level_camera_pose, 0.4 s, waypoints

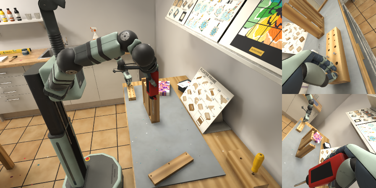R 12 343 646, 3 99 14, 26 -15 95, 25, tips -17 18 97, 17 51 103, 6 61 105, -12 60 102. L -166 754 1400, 0 100 -1, -61 1 79, 0, tips 13 -32 103, 20 -46 105, 5 -44 105, -8 -35 49. Base. Camera 816, -3 53 85, 100 7 0
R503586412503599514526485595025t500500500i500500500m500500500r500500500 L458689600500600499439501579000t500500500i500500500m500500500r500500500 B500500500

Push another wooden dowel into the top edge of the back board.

R503585412503599515526485595010t524546482i500479489m499485494r502490497 L458679600t500496499i500502499m500501499
